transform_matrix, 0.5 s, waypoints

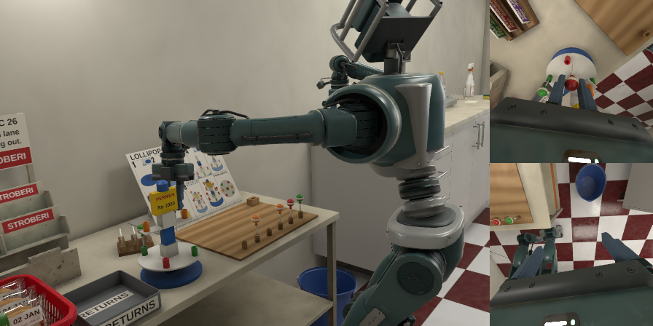R 307 -383 318, 0 0 -100, 0 -100 0, 110. L 549 307 171, -5 17 -98, -97 -25 0, 25. Base. Camera -250 1166 565, 52 -82 -24, -85 -53 -6
right matrix: 1.000 0.000 0.000 0.307 0.000 -1.000 0.000 -0.383 0.000 0.000 -1.000 0.318; gripper: 0.110
left matrix: 0.247 -0.968 -0.047 0.549 -0.953 -0.252 0.169 0.307 -0.175 0.003 -0.985 0.171; gripper: 0.025
base: 0.000 0.000 0.000

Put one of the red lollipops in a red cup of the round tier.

left matrix: 0.254 -0.966 -0.038 0.559 -0.950 -0.257 0.180 0.313 -0.184 -0.010 -0.983 0.163; gripper: 0.021
